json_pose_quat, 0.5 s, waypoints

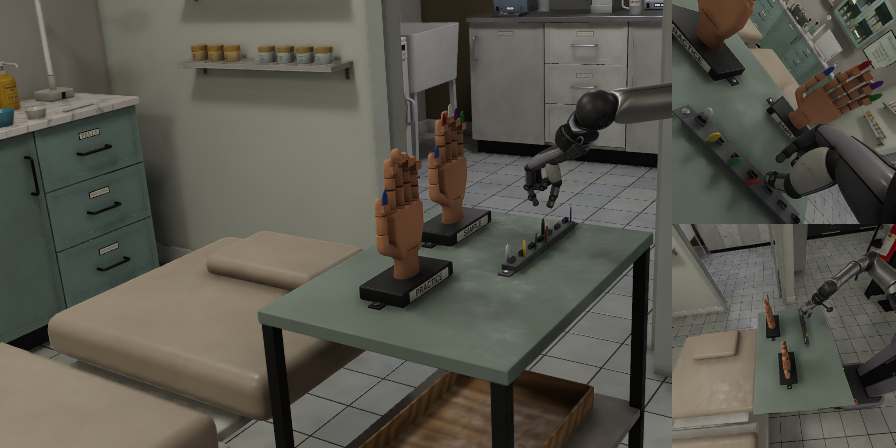R 460 -280 958, 0 -2 -100, 100 -4 0, 7, tips 12 25 105, 13 53 105, 5 37 62, -8 34 55. Base. Camera -180 1204 1468, 57 -76 -31, -81 -58 -8
{"arm": {"position": [0.460, -0.280, 0.958], "rotation": [0.006, 0.721, 0.692, -0.005], "gripper": 0.007, "thumb": [0.012, 0.025, 0.105], "index": [0.013, 0.053, 0.105], "middle": [0.005, 0.037, 0.062], "ring": [-0.008, 0.034, 0.055]}, "base": [0.000, 0.000, 0.000]}

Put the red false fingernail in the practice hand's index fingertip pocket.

{"arm": {"position": [0.457, -0.292, 0.907], "rotation": [0.003, 0.720, 0.694, -0.003], "thumb": [0.012, 0.026, 0.105], "index": [0.012, 0.053, 0.105], "middle": [0.005, 0.037, 0.060]}, "base": [0.000, 0.000, -0.001]}
